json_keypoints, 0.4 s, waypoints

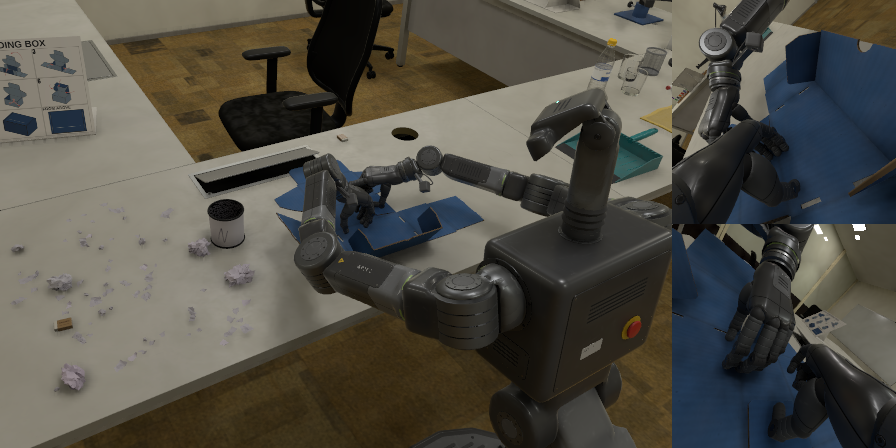R 691 -18 20, 20 35 -91, 46 79 41, 30, tips 16 16 107, 16 78 108, 6 44 74, -10 40 66, -22 39 59. L 615 49 18, 1 -1 -100, -4 100 -1, 44, tips 15 -17 124, 21 -77 126, 4 -77 125, -13 -78 122, -28 -79 109. Base. Camera -370 760 963, 66 -43 -61, -51 -86 6
{"right": {"points": [666.9, -60.5, 129.6, 679.9, -37.7, 9.8, 702.6, 1.6, 30.2], "thumb": [15.8, 15.8, 106.9], "index": [15.9, 77.6, 107.9], "middle": [6.3, 43.7, 74.0], "ring": [-10.1, 39.9, 65.9], "little": [-21.6, 39.4, 59.3]}, "left": {"points": [614.4, 49.7, 137.5, 613.8, 81.1, 17.3, 616.7, 16.7, 17.7], "thumb": [15.3, -17.2, 124.3], "index": [21.0, -76.5, 125.6], "middle": [3.9, -76.8, 125.5], "ring": [-12.8, -77.5, 122.0], "little": [-27.6, -79.2, 109.3]}, "base": [0.0, 0.0, 0.000]}

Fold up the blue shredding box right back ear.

{"right": {"points": [668.0, -83.1, 155.1, 680.0, -60.1, 35.3, 701.3, -20.1, 55.4], "thumb": [15.7, 14.7, 105.8], "index": [16.0, 78.4, 107.2], "middle": [6.3, 43.7, 74.1], "ring": [-10.2, 40.0, 66.2], "little": [-21.1, 39.4, 59.8]}, "left": {"points": [613.4, 51.0, 122.1, 611.7, 83.3, 2.2, 614.8, 19.2, 2.0], "thumb": [18.5, -18.8, 124.9], "index": [20.2, -77.8, 125.3], "middle": [3.9, -76.8, 124.6], "ring": [-12.8, -77.9, 121.9], "little": [-27.6, -79.0, 109.3]}}
